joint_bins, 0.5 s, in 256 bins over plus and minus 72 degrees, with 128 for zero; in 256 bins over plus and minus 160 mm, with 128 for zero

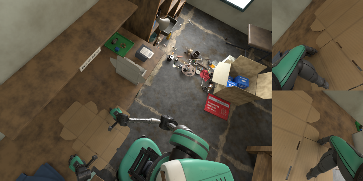R joints 24 23 -30 110 5 -93 48, 492 -159 820, -10 1 -100, 95 -30 -10, 96, tips 15 -12 123, 24 105 124, 6 106 125, -10 40 67, -22 39 60. L joints 38 52 -46 110 35 -71 43, 503 214 820, -9 3 -100, -99 5 9, 96, tips 15 12 123, 21 -106 124, 4 -107 126, -13 -107 122, -28 -104 102. Torso joints 258. Base. Camera 352 21 1965, 10 -38 -92, -83 -54 13

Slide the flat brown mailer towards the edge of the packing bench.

122 119 136 127 120 128 118 255 128 128 128 128 129 128 128 129 128 128 128 128 128 128 128 117 120 142 127 123 123 120 255 128 128 128 128 128 128 128 128 127 128 128 128 128 128 128 141 128 128 128
